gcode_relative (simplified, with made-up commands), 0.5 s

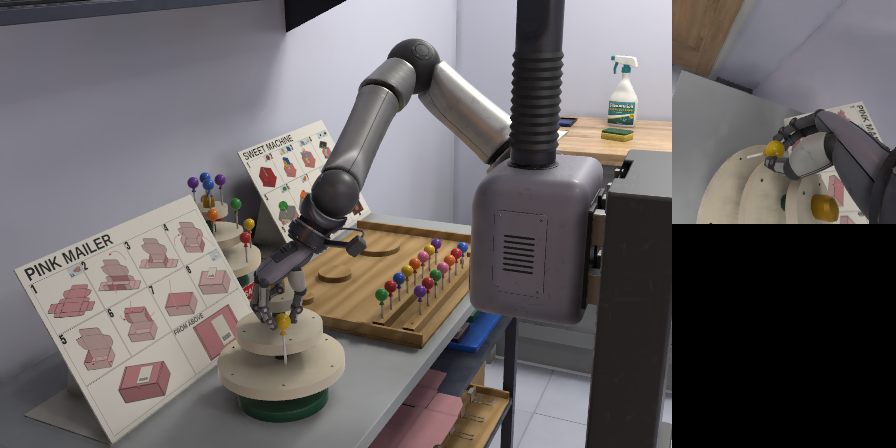R 372 163 187, 0 0 -100, 68 74 0, 18, tips 12 22 104, 20 53 105, 4 51 105, -8 36 47. Base. Camera -163 1025 676, 43 -84 -32, -90 -44 -3

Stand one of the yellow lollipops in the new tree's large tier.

G91 G1 X3.2 Y5.1 Z-29.0 A-2.7 B-1.2 C0.1 S2.7
